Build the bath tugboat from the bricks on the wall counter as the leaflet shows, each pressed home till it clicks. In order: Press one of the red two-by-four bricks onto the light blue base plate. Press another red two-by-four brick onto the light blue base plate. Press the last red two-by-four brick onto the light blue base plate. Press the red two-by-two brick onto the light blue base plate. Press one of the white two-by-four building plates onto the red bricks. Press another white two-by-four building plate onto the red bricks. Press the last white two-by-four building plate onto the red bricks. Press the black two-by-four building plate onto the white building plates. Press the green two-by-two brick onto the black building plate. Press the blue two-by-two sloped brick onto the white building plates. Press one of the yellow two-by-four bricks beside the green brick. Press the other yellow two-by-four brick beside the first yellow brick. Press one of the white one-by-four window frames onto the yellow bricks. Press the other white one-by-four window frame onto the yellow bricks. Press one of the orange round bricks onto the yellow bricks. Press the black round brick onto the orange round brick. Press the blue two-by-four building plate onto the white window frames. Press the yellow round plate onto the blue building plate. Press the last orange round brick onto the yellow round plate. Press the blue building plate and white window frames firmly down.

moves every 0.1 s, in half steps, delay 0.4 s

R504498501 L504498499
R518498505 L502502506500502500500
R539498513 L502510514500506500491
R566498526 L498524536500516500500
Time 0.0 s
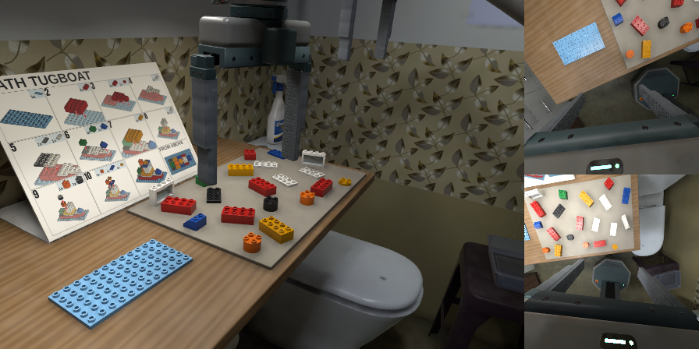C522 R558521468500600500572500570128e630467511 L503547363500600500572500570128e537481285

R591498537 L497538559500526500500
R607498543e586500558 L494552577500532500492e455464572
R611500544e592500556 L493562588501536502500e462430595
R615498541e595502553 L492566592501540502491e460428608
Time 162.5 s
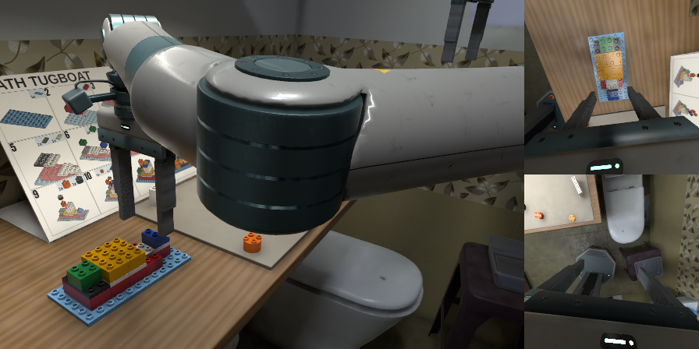C522 R620521489500600500572500570128e687471537 L464580384500600500414500551075e509521311

L577500609501492498503e473500585
L577500609499492498500e475500591
L575498611500492500500
L577500610500492500500
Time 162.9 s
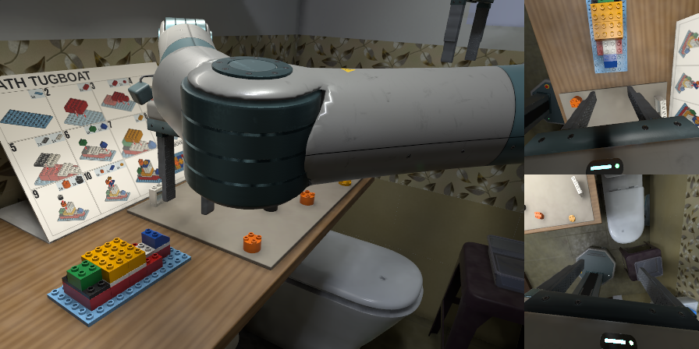C522 R620521489500600500572500570128e687471537 L477581403499600500412499547075e505522321

L575500609502492499500
L575500609502492499500
L575500609502492499500
L577500609500492500500
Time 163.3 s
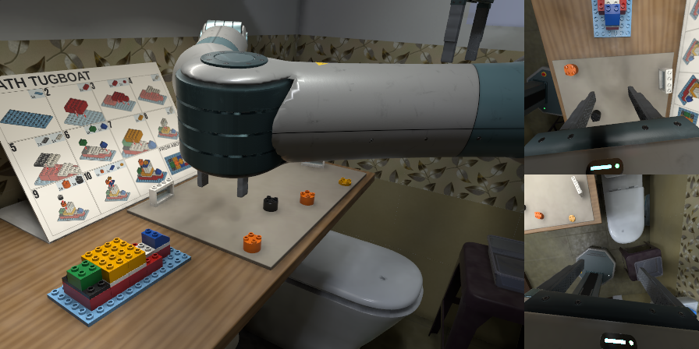C522 R620521489500600500572500570128e687472537 L490581422500600500409500542078e500523336

L577500609500492500500
L575500609500492500500
L575500609502492499500
L575500609502492499500e523500616
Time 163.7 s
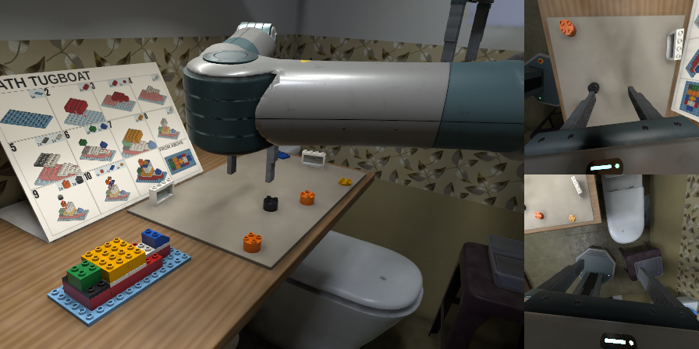C522 R620521489500600500572500570128e687471537 L502581442500600500407500538078e498524355

L577500609502492501500e527496619
L575500609501492502500
L575502609501492502500
L575498609502494499500
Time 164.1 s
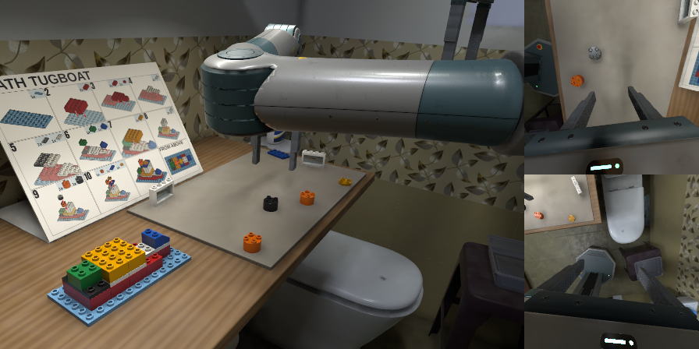C522 R620521489500600500572500570128e687471537 L515582461500600499406501533078e500525376

L573500605502494499503
L566500595502494499500
L555500579502494501500
L537500554
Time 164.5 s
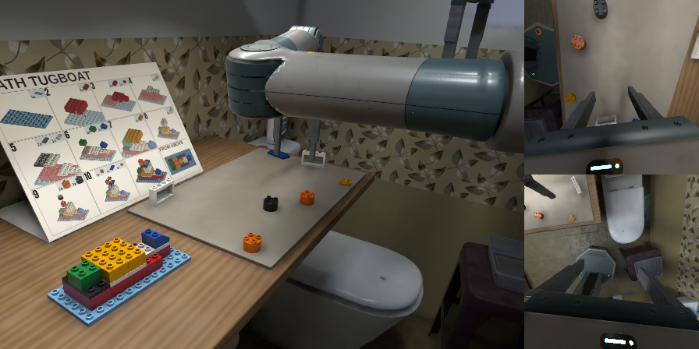C522 R620521490500600500572500570128e687472537 L528582481500600499404500528078e505524397

L521498527502498501500
L510498512
L506498507
L506498507
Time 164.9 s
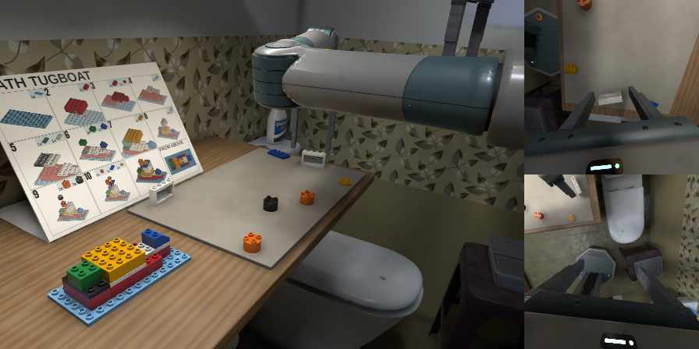C522 R620521490500600500572500570128e687472537 L539583497500600499403500525081e514524415

L506498507500498500500
L506498507
L506498505
L505498503
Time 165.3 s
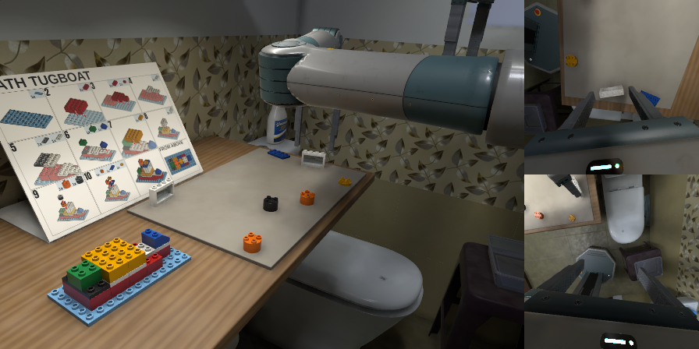C522 R620521489500600500572500570128e687472537 L541583500500600500403500524081e517524419

hold
hold
hold
hold
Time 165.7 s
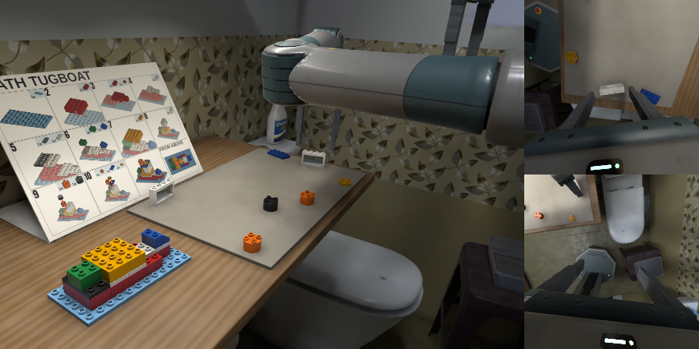C522 R620521490500600500572500570128e687472537 L542583502500600500403500523081e518524420

hold
hold
hold
hold
L498500494
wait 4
L497514497
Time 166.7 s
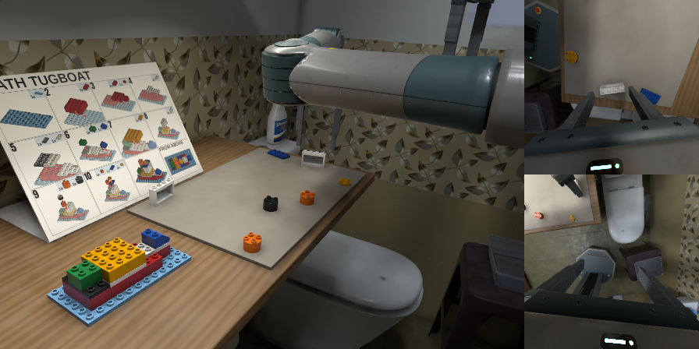C522 R620521490500600500572500570128e687472537 L542583502500600500403500523081e518524421

L497532497
L497548497
L499552496
L499544496
L501532498
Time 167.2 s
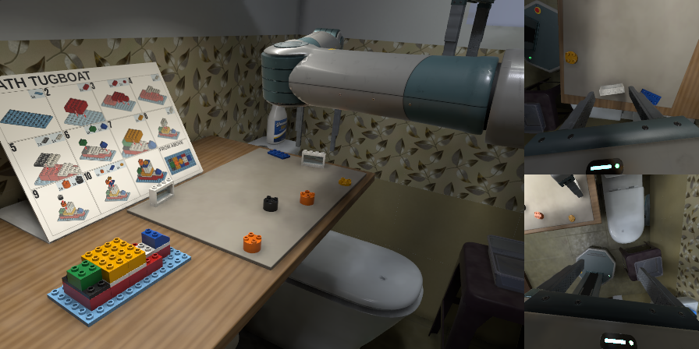C522 R620521490500600500572500570128e687472537 L542584501500600500403500523081e518524420

L501518498
hold
hold
hold
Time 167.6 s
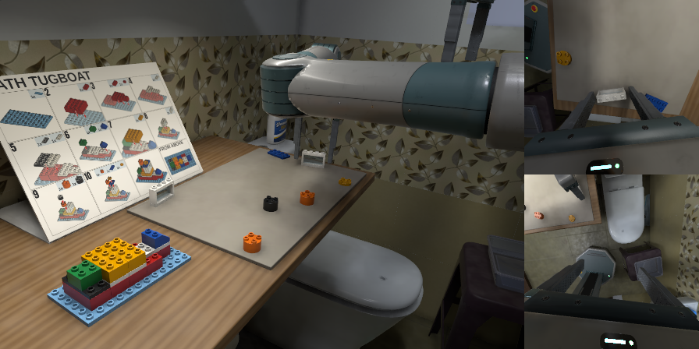C522 R620521490500600500572500570128e687472537 L542593501500600500403500523081e518529420

L499498498500500500460
L499498498500500500460
L501498498500500500460
L501498498502500499490
L501484498502500499490
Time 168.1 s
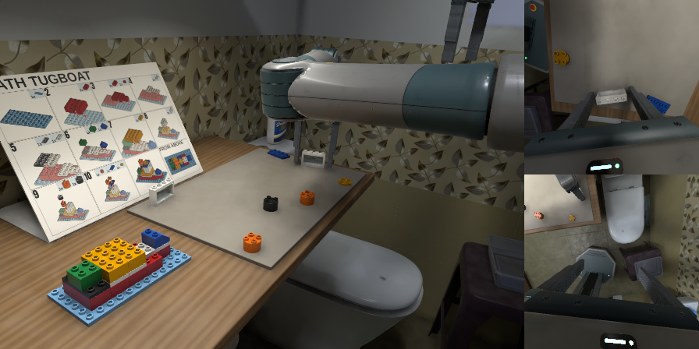C522 R620521490500600500572500570128e687472537 L542594501500600500403500523081e518530420

L499462496500500500490
L488448481500502500500
L472450456500504500500
L453464426500506500500
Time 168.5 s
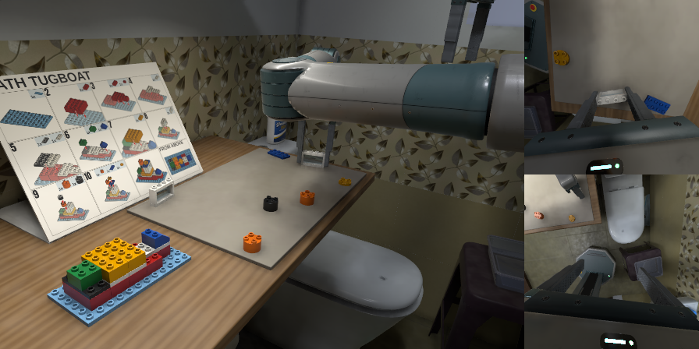C522 R620521490500600500572500570128e687472537 L542595501500600500403500523063e518530420

L440478403500506500500
L432486391499508498500
L428490386499508498500
L428490386498508499500
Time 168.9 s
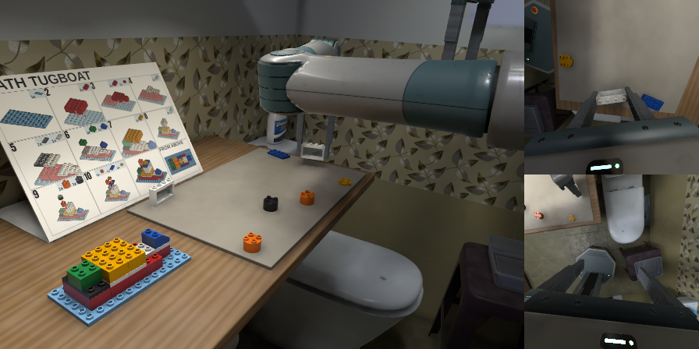C522 R620521490500600500572500570128e687472537 L540588499500600500403500524063e516527417

L428492386498508501500
L429490388498508501500
L429490388498508501500
L427490388498508501500
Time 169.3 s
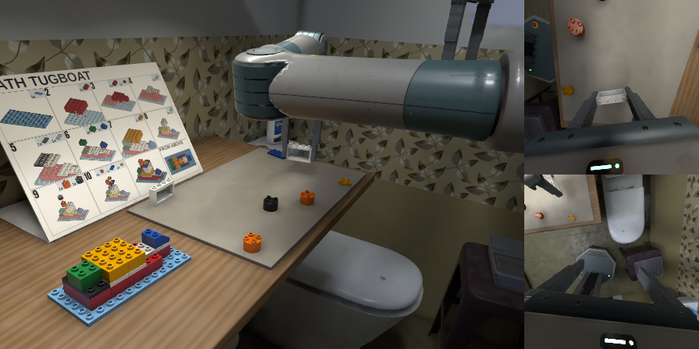C522 R620521489500600500572500570128e687472537 L528585481500600501404500529063e506526399

L426490386498508501500
L428490386500508500500
L429490388499506498500
L429492388500506500500
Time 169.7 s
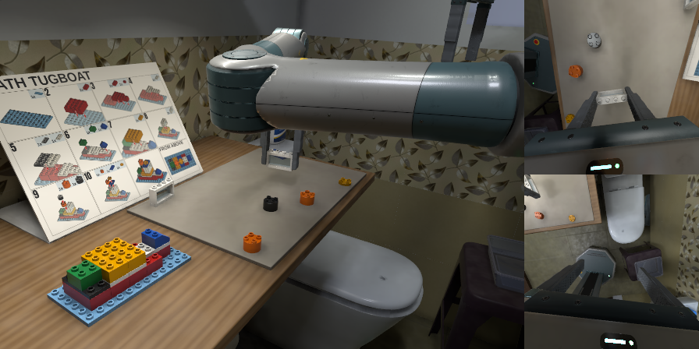C522 R620521489500600500572500570128e687472537 L516583462500600501406500533063e500525378

L429492388498508501500
L429490388498508501500e510488403
L429490388498508501500
L429488388500508500500
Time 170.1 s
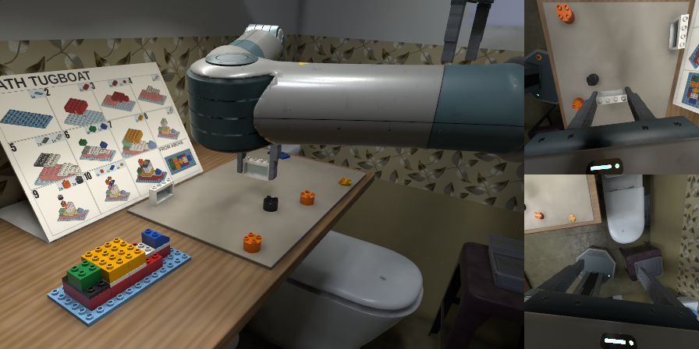C522 R620521489500600500572500570128e687472537 L502582442500600501407500538063e498525357

L429490388500508500500
L429490388500508500500
L429490390498508501500
L429490390499508502500
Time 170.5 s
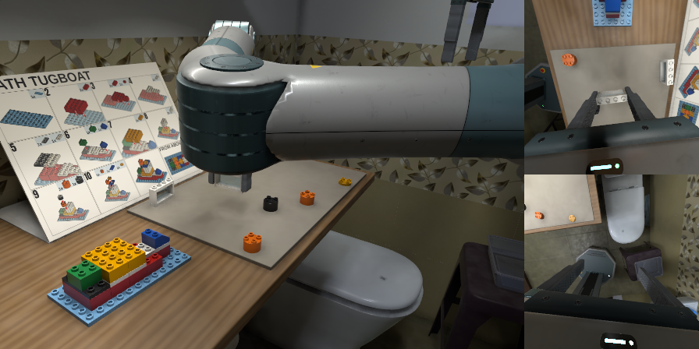C522 R620521489500600500572500570128e687472537 L489581423500600500409500542063e500523339

L429490390499508502500
L431490389499508502500
L431488389498508501500
L435490396498506501500
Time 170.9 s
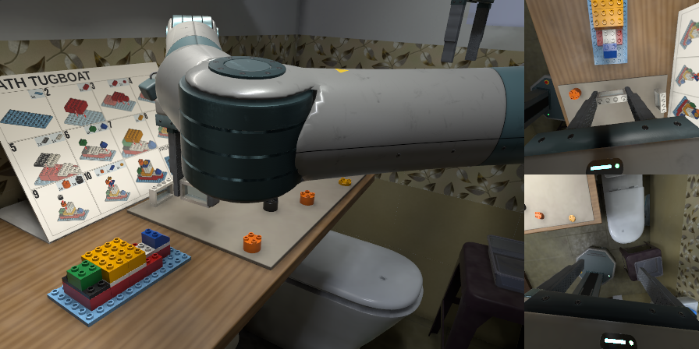C522 R620521489500600500572500570128e687472537 L476579403501600501412500547063e504523323

L441494409500506500500
L459502433
L478514461
L493518483
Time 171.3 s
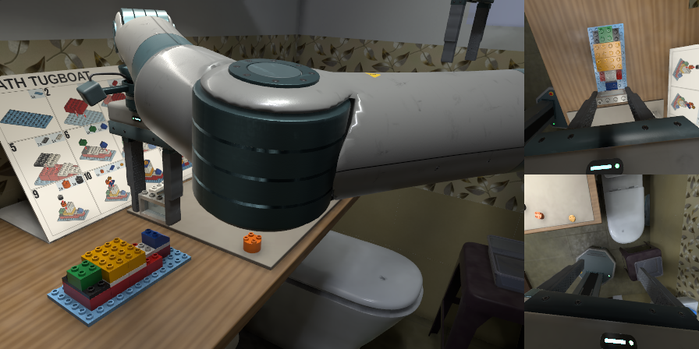C522 R620521489500600500572500570128e687472537 L464578384500600500414500551063e508522312

L499512496499500502500
hold
hold
hold
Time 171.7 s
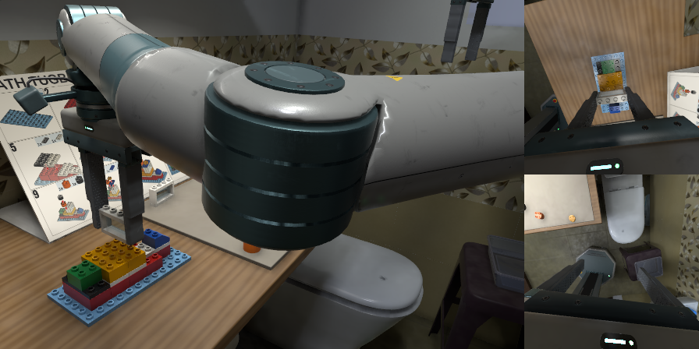C522 R620521489500600500572500570128e687472537 L455579371501600501415500553063e511522307

L504498499
hold
hold
hold
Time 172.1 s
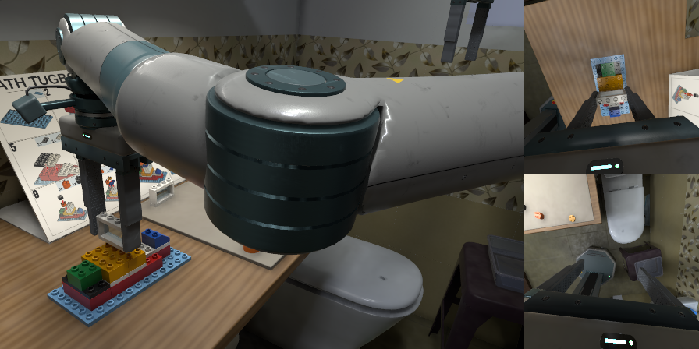C522 R620521489500600500572500570128e687472537 L454580370500600500415500553063e511522307

L502496501
L505496503
L506496505
hold
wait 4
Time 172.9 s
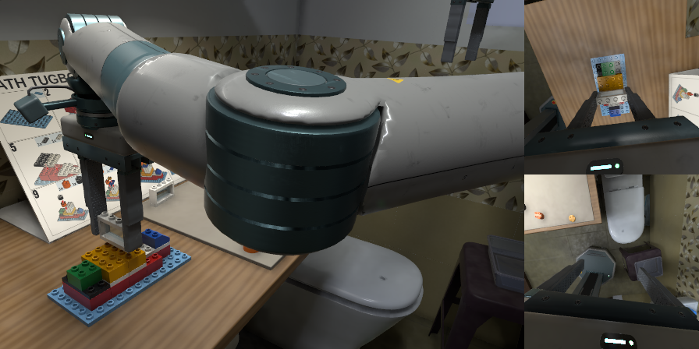C522 R620521489500600500572500570128e687472537 L455580371500600500415500553063e511522307

hold
L501498498
L501500496
L501504496
L501508498
L502510499
L502508501
L504506501
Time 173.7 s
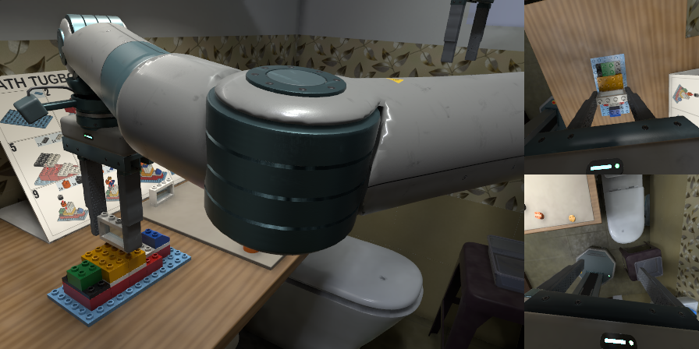C522 R620521489500600500572500570128e687472537 L455581370500600500415500553063e511522307

L504506501
L504510499
L504516499
L504522499
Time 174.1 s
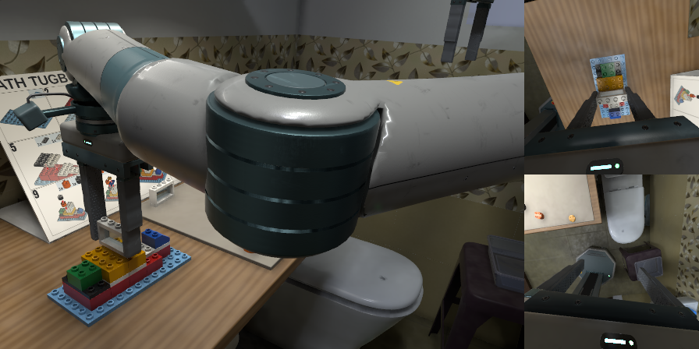C522 R620521489500600500572500570128e687472537 L455583370500600500415500553063e511523307

L502524499
hold
hold
hold
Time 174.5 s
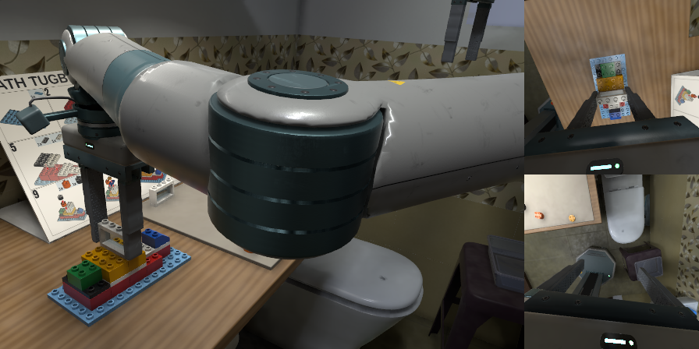C522 R620521489500600500572500570128e687472537 L455584370499600500415499553063e511523306

hold
L504510499
L504500499
L504498499
hold
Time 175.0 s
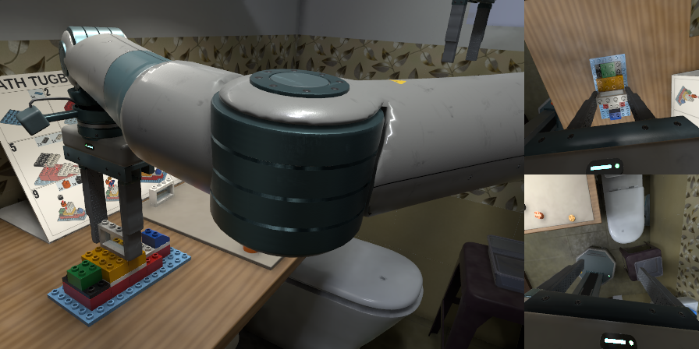C522 R620521489500600500572500570128e687472537 L455584370500600500415500553063e511523307

hold
hold
hold
L502498499500502500511
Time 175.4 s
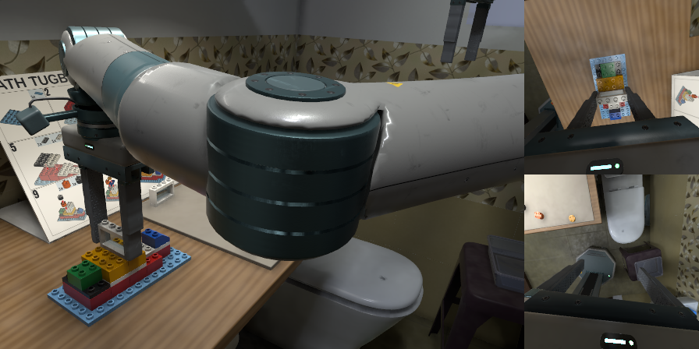C522 R620521489500600500572500570128e687472537 L455584370500600500415500553063e511523307

hold
hold
hold
L504494501
L504484501
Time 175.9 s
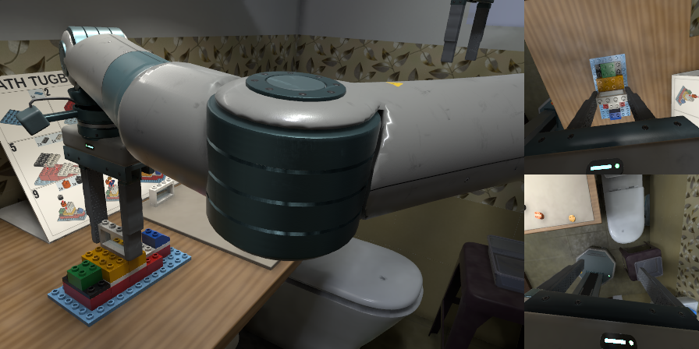C522 R620521489500600500572500570128e687472537 L455584370500600500416500554063e511523306

L502470499
L502450499
L503434503
Re496502499 L505430515500508500500e488480522
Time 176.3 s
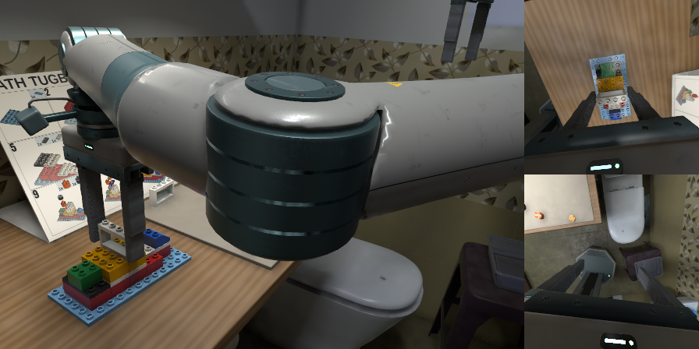C522 R620521489500600500572500570128e687472537 L455584370500600500416500554074e511523307

L504440534500520500500
L503468566500540500500
L504496595500560500503
L504516616498572501500
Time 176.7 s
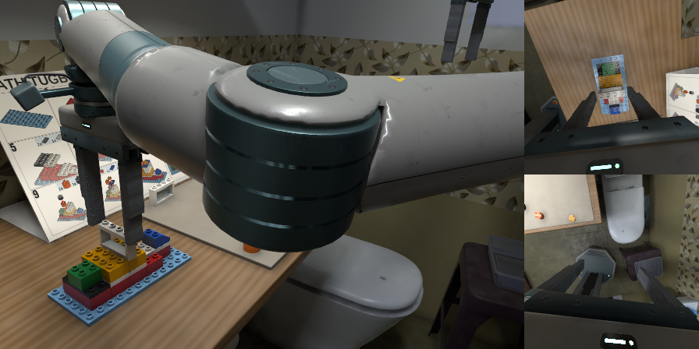C522 R620521489500600500572500570128e687472537 L455575370500600500416500554074e511522307

L504524624498578501500
L503524629500580500500
L503524627501582502500
L505524626501582502500
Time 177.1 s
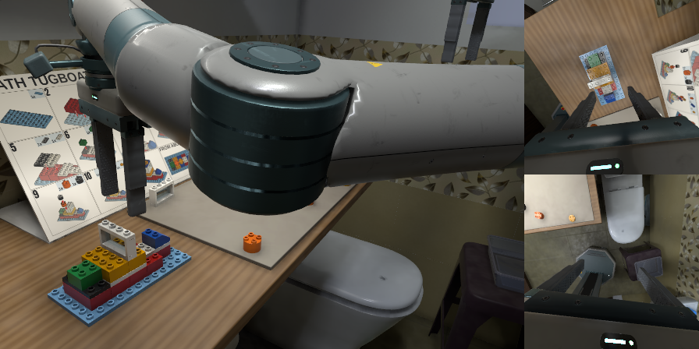C522 R620521489500600500572500570128e687472537 L455571382500600500433500574077e507520315

L505524626501580502503e479504611
L503524622502576499500
L503520614500570500500
L504516595501560502500
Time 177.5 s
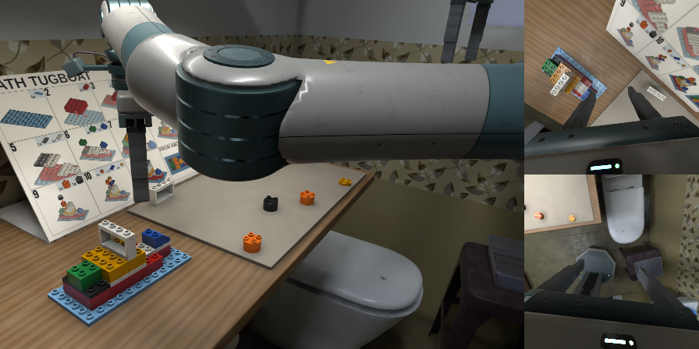C522 R620521489500600500572500570128e687472537 L455575405500600500476500597077e501521332

L504512574501548502500
L504508547502530501500
L504502526502516501500
L502500512501508502500
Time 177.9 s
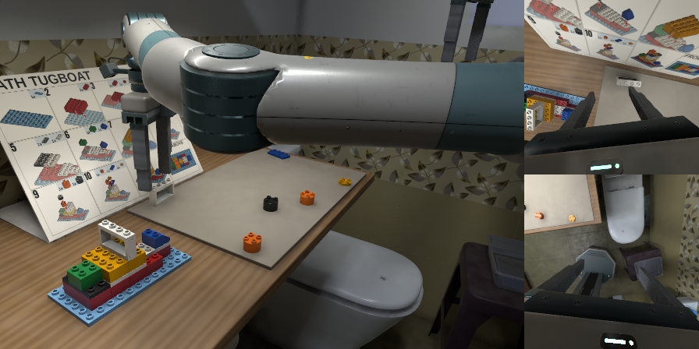C522 R620521489500600500572500570128e687472537 L455580426501600499521500598080e498522351

L502498508501506502500
hold
hold
L502498501
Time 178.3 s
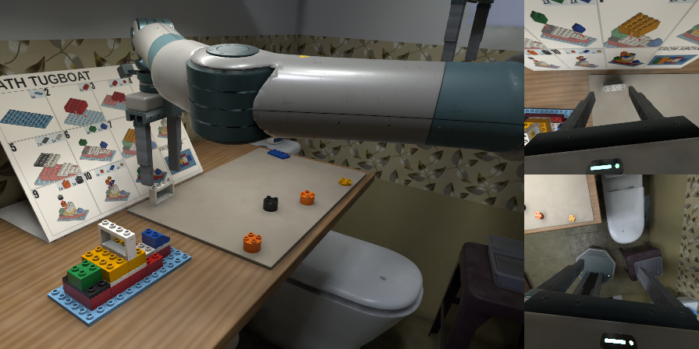C522 R620521489500600500572500570128e687472537 L455582434500600500538500592080e498523360

hold
hold
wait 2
L506516500
L508534500500498500500
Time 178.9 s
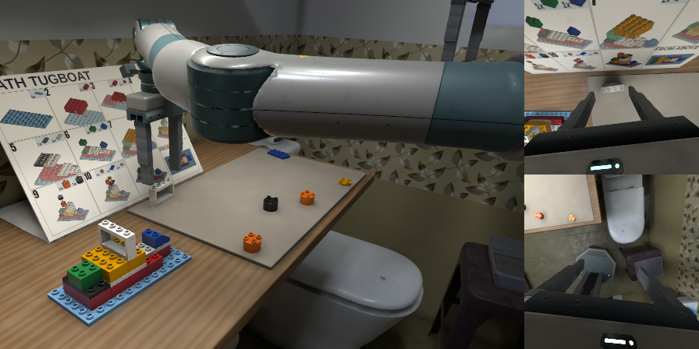C522 R620521489500600500572500570128e687472537 L455582435500600500540500591080e498523361

L506550500
L504552499
L502546499
L504534499
L504520499
L504506499500500500460
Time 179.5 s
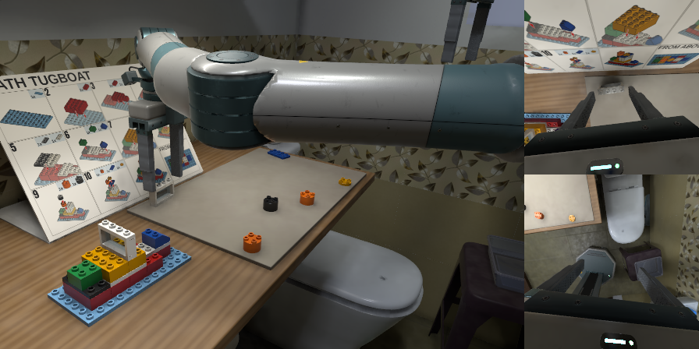C522 R620521489500600500572500570128e687472537 L456587435500600500540500592080e498525361

L502500499500500500460
L502498499500500500460
L502498499500500500490
L502494499500500500490
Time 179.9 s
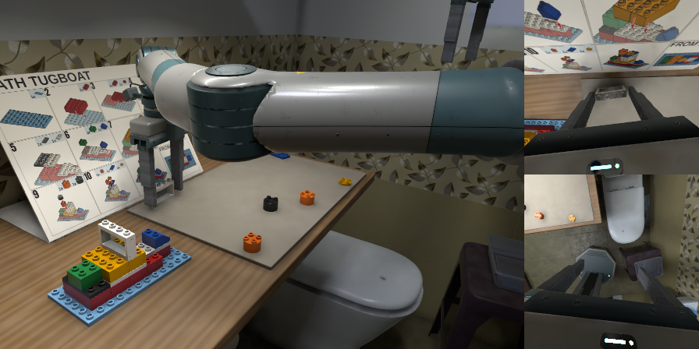C522 R620521489500600500572500570128e687472537 L456594435500600500540500592080e498528361

L504474499500500500490
L503454495500496500500
L505440474501484502500
L505440448500466500500
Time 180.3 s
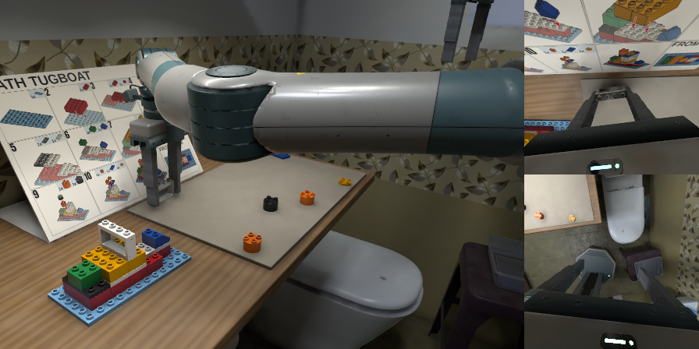C522 R620521489500600500572500570128e687472537 L456594435500600500540500592063e498529361

L506448417500446500500
L506454396499430498500
L507460383499422498500
L508460381499420498500
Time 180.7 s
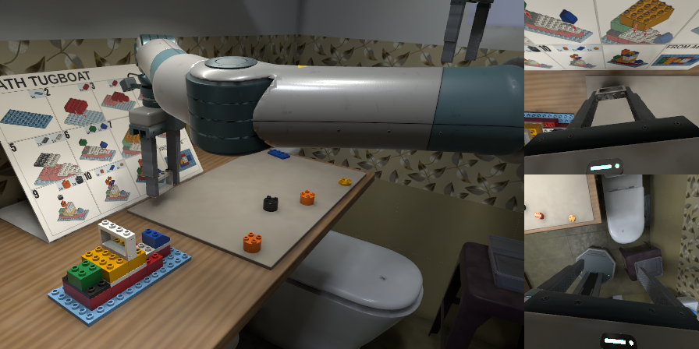C522 R620521489500600500572500570128e687472537 L456587433499600500535500594063e498526360

L508460381500420500500
L509460383500420500500
L508460381499420498500
L507460383499420498500
